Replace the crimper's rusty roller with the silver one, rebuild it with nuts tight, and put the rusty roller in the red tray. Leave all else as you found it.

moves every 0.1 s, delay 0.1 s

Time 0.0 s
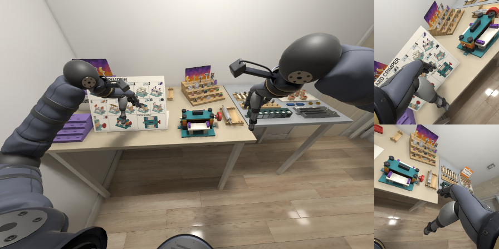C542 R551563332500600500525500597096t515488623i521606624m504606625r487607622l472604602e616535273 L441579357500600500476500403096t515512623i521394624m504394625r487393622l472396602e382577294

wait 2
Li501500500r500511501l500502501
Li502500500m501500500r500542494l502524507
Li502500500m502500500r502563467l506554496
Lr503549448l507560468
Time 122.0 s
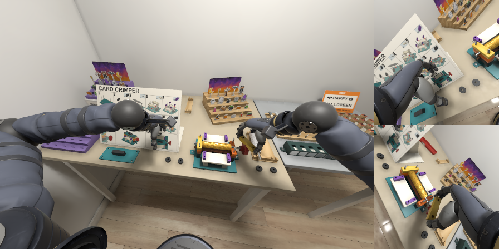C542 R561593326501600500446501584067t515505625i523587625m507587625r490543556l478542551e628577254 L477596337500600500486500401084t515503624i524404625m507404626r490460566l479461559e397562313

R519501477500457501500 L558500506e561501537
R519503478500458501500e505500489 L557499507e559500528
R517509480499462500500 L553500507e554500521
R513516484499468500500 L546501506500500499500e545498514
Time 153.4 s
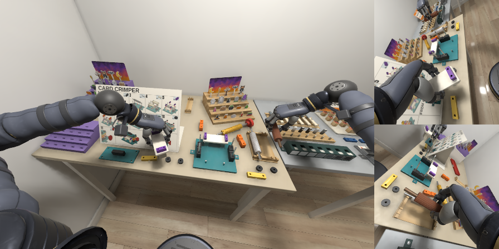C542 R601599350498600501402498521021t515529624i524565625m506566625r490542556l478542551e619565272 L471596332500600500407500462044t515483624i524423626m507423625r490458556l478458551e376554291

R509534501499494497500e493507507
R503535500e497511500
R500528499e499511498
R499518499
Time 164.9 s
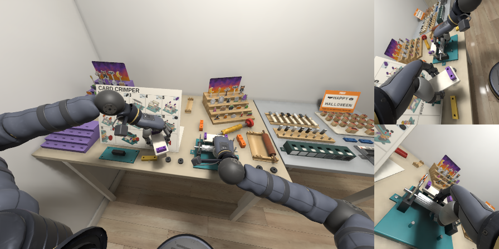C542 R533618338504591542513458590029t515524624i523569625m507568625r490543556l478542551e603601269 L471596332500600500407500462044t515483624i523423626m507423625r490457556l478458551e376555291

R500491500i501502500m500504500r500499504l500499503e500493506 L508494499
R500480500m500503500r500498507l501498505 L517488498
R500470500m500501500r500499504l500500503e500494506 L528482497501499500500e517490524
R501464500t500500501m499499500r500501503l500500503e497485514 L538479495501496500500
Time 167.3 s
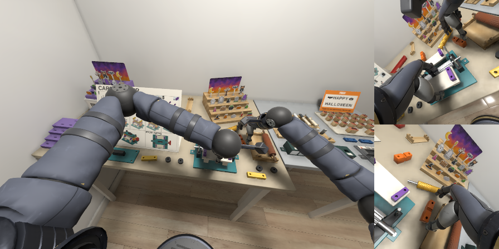C542 R571615358500600500493500600084t515498624i524596626m506596625r490540566l479539560e616585268 L531610325500600500487500401044t513483624i524424626m507423625r490457556l478458551e453548330

Lt503477495i498512498
hold
hold
L500500500500499500500
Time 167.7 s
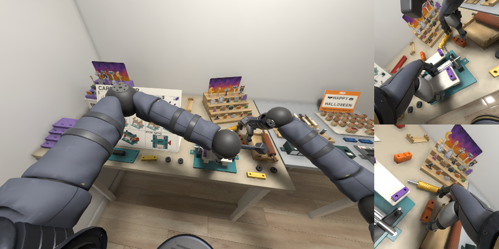C542 R571615358500600500493500600084t515498624i524596626m506596625r490540566l479539560e616585268 L531610325500600500487500401044t514483624i524423626m507423625r490457556l478458551e453548330

L500501501500498500500
L500503500500498500500
L500503500
L500503500
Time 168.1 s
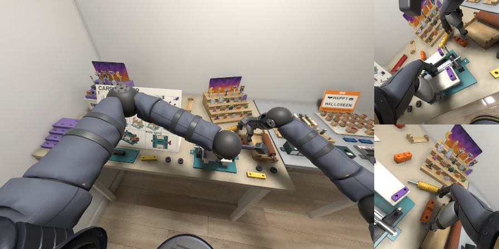C542 R571615358500600500493500600084t515498624i524596626m506596625r490540566l479539560e616585268 L531611325500600500489500401044t514483624i524423626m507423625r490457556l478458551e454549330

L500503500
L500503500
L500502500
hold
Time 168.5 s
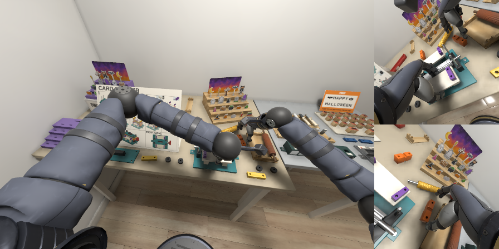C542 R571615358500600500493500600084t515498624i524596626m506596625r490540566l479539560e616585268 L531612325500600500489500401044t514483624i524423626m507423625r490457556l478458551e454550330

hold
L500503500
R500500500 L500506500
R500505500 L500506500
R500511500 L500505500t502482497i499509498m499509498
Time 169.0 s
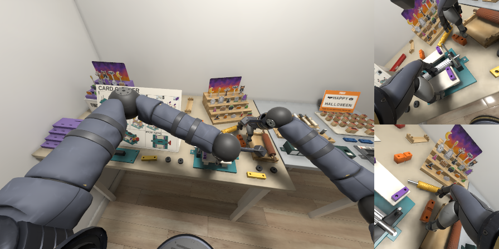C542 R571615358500600500493500600084t515498624i524596626m506596625r490540566l479539560e616585268 L531614325500600500489500401044t514483624i524423626m507423625r490457556l478458551e454551330

R500513500 Lt501494499i500503499m500503499
R500513500 Lt500501500i500499500m500499500
R500513500 Lt500502500i500498500m500498500
R500512500t500504500i500496500m500496500 Lt500503500i500497500m500497500
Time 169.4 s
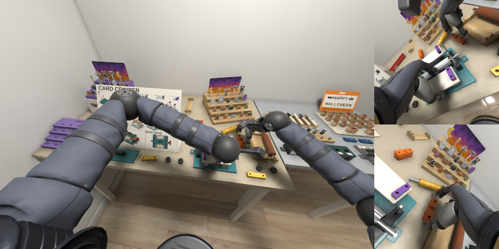C542 R571621358500600500493500600084t515498624i524596626m506596625r490540566l479539560e615588267 L531615325500600500489500401048t514485624i524422625m507422625r490457556l478458551e455552330

R500506500t500505500m500495500 Lt500503500i500496500m500496500
Rt500505500i500496500m500495500 Lt500504500i500496500r500501502l500502504
Rt500505500i500495500m500495500 Lt501503500m500498500r500502506l500501503
R500500500t500505500m500495500 Lr500501504l501502506
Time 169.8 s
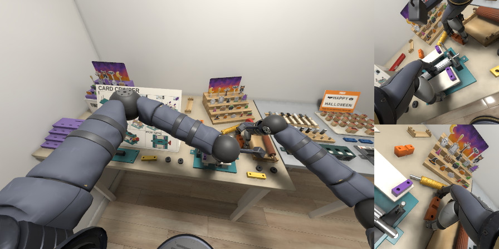C542 R571623358500600500493500600073t515503624i524591625m506591625r490540566l479539560e615588266 L531615325500600500489500401056t514489624i524418625m507418625r490458558l478460553e455552330

Rt500505500i500495500m500495500 Ll501501504
Ri500499500m500498500 Lr500500502l500500503
Rt501513500i499495500m500495499r500501498l500500498 Ll500500502
Rt501522499i499490500m500491499r500500497 Lr500500502l500500502
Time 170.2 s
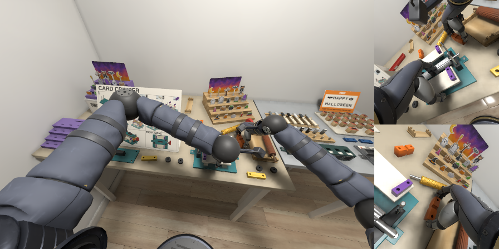C542 R571623358500600500493500600069t515505624i524589625m506588625r490540565l479539559e615588266 L531615325500600500489500401057t515490624i524417625m507417625r490459562l478461558e455552330

Rt501524498i499489500m500489498r500500497l501500497 Lr500500502
Rt501525498i499487500m500487499r500500497 L499498500r500500502
Rr500500497l501501497 L499490500e498492500
Rr500500497 L500480500r500501501e499484499
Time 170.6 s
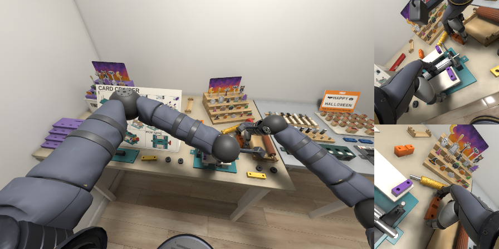C542 R571623358500600500493500600067t515506624i524588625m506588625r490540562l479539556e615588266 L531613325500600500489500401057t515490624i524417625m507417625r490459565l478461559e454550330

Rm500487498r500500497l500500498 L500469500r500501501
Rr500501497l500500498 L500462503t500504500i500496500m500496500r500501501
L497466516t500512500i500488500m500487500
R500499500 L495474531t500512500i500488500m500487500
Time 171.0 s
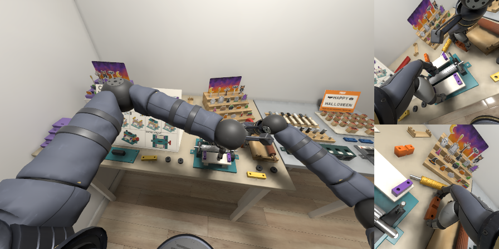C542 R571623359500600500493500600067t515506625i524588625m507588625r490541558l479540553e615588267 L531599329500600500489500401067t515494624i524412626m507412625r490460566l478461559e451542329

R500495500r499501498l500501499 L493486545500501500500i500492500
R499488500 L491496554e480499500
R500477500 L490500558e482502500
R500467500r500501499l500501499 L491500558e487503500
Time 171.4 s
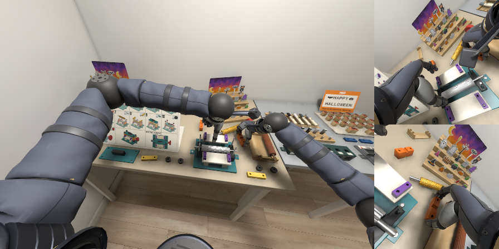C542 R571618358500600500493500600067t515506625i524588626m507588625r490542557l478541552e616586267 L527595351500600500488499401083t515502624i524404626m507404625r490460566l478461559e443541329

R500461500 L491501557500501500500
R499457500 L491500557
R496457496 L490501557501501499500
R490461490499501500500 L491504554
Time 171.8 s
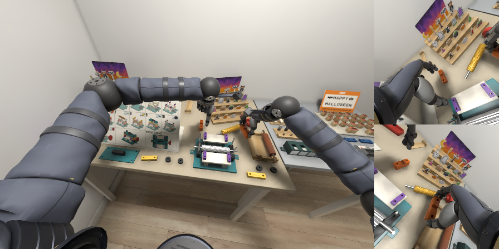C542 R570600358500600500493500600067t515506625i524588626m507588625r490542556l478542551e616579271 L523595376500600499487499401084t515502624i524404626m507404625r490460566l478461559e441544329

R479473477499506500500e500488506 L494514541e506509502
R468487465499511500500e498496504 L496524527
R465496461499512500500e494501506 L498532513
R467499464500511500500e490503509 L500535504
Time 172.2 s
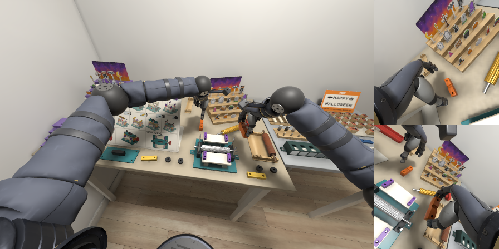C542 R559592345500600500506500600067t515506625i524588626m507588625r490542556l478542551e615577273 L521605389500600499487499401084t515502624i524404626m507404625r490460566l478461559e444550330

R476505474500508500500e493504506 L500531500501500500500
R486509485499504500500e495505503 L500522500
R494507493 L501512499
hold
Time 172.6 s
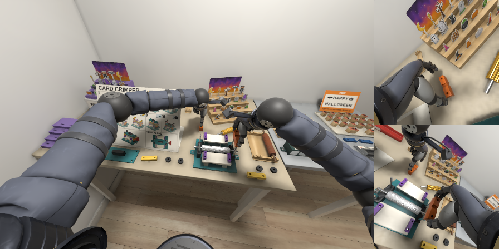C542 R551595337500600500514500599067t515506625i524588626m507588625r490542556l478542551e613578275 L521615389500600500487500401084t515502624i524404626m507404625r490460566l478461559e445555330

hold
L500499500
hold
R500500500
R500501499501500500500
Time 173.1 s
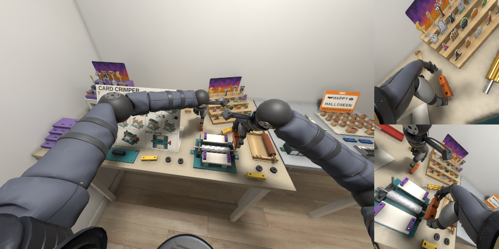C542 R551595337500600499513501599067t515506625i524588626m507588625r490542556l478542551e612579275 L521615389500600500487500401084t515502624i524404626m507404625r490460566l478461559e445555330

R500503499
R500503499
R500503499
R500503500
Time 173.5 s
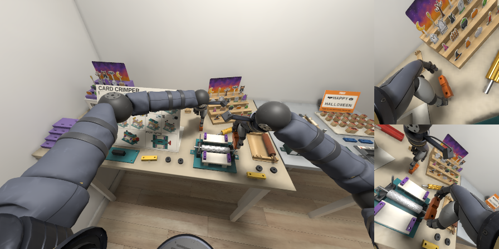C542 R551596336500600500513500599067t515506625i524588626m507588625r490542556l478542551e613579274 L521615389500600500487500401084t515502624i524404626m507404625r490460566l478461559e445555330

R500503500
R500503500
hold
hold
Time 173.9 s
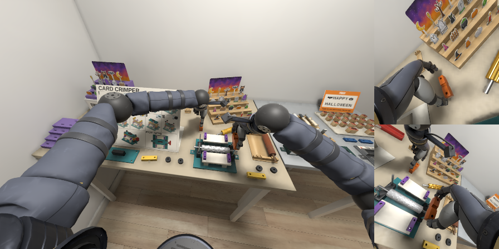C542 R551598337500600500513500599067t515506625i524588626m507588625r490542556l478542551e613580274 L521615389500600500487500401084t515502624i524404626m507404625r490460566l478461559e445555330

hold
R500508500
R501516499
R501520499
R500519500
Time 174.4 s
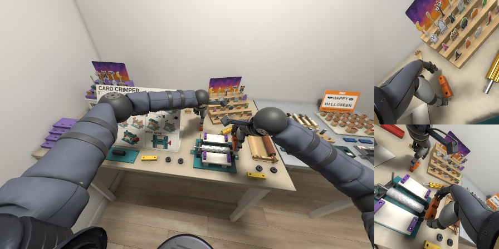C542 R552602336500600500513500599067t515506625i524588626m507588625r490542556l478542551e613583272 L521615389500600500487500401084t515502624i524404626m507404625r490460566l478461559e445555330

R500515500
R501511500
R501508499
R500506499
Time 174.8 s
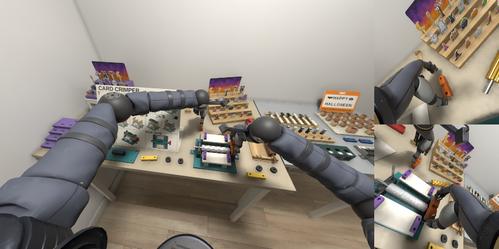C542 R552608336500600500513500599067t515506625i524588626m507588625r490542556l478542551e614586270 L521615389500600500487500401084t515502624i524404626m507404625r490460566l478461559e445555330

R500504500
hold
hold
hold
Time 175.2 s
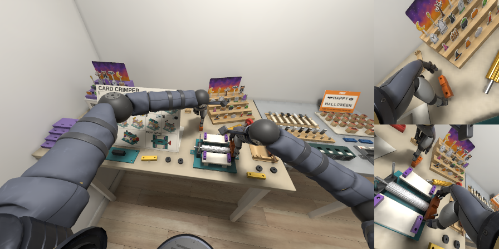C542 R552610336500600500513500599067t515506625i524588626m507588625r490542556l478542551e614586270 L521615389500600500487500401084t515502624i524404626m507404625r490460566l478461559e445555330

R500502500 L500505499
R500504500 L500511499
R500504500 L500514499500501500500
R500504500t500519499i500491500m499491499r500501500 L500513500
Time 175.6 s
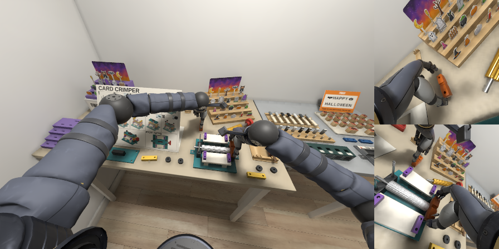C542 R552611337500600500513500599067t515506625i524588626m507588625r490542556l478542551e613587269 L521619389500600500486500401084t515502624i524404626m507404625r490460566l478461559e445557330

Rt500506500i500497500m500497500r500501500 L500513500
Rt500499500i500501500m500501500r500499500 L500511500t500495500i500504500m500504500
Rt500498500i500502500m500502500r500499500 L500506500m500505500
Rt500497500i500503500m500503500 Lt500495500i500504500m500505500
